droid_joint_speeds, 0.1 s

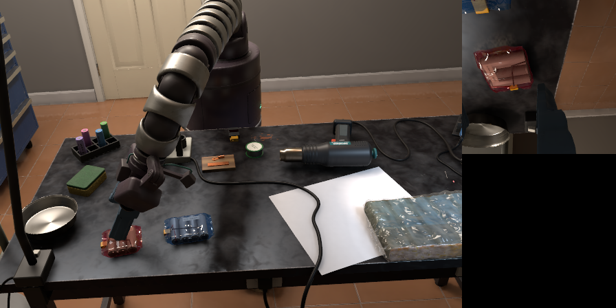R joints 64 28 5 1 -27 27 70, 128 -785 82, -36 -30 -88, 61 -79 2, 96. Torso joints 114. Camera 659 -1314 737, -36 75 -56, 91 40 -5

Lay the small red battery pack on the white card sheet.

[-0.03, 0.04, 0.06, 0.04, 0.00, -0.09, 0.05, 0.17, 0.000]
